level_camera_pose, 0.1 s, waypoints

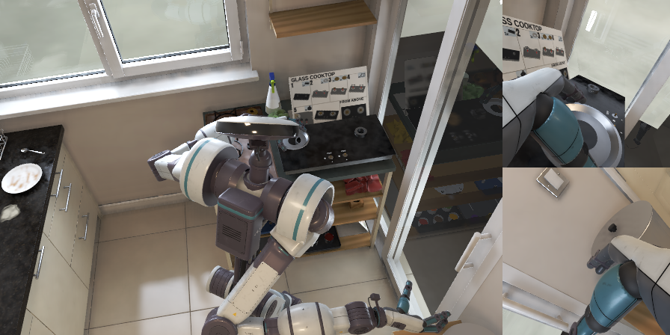R 478 1410 629, 72 17 68, 67 12 -74, 119, tips 21 -14 152, 30 130 154, 6 130 155. L 98 1494 1515, 66 56 -49, -67 16 -72, 119, tips 26 22 147, 29 -123 155, 5 -137 153. Base. Camera 1660, -6 74 67, 100 8 0
R619852407572517568567512426119t500500500i500500500m500500500 L525873629566556451433516428119t500500500i500500500m500500500 B500500500

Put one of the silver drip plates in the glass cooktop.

R619852407571518568567512427119 L552874642567557452434516427117t498496501i500499500m501507502
